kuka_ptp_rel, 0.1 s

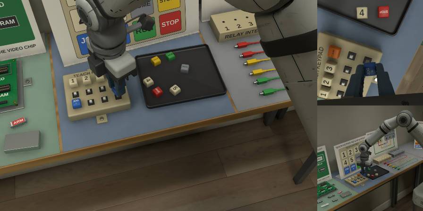R joints -23 38 97 0 44 94, 580 221 71, 0 0 -100, -94 -33 0, 19. Torso joints 433. Camera 89 281 685, 55 -17 -82, -33 -94 -2

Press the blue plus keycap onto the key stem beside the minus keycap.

PTP_REL {A1 -1.27, A2 1.15, A3 -1.97, A4 -0.18, A5 0.93, A6 6.90}
GRIP(0.0)
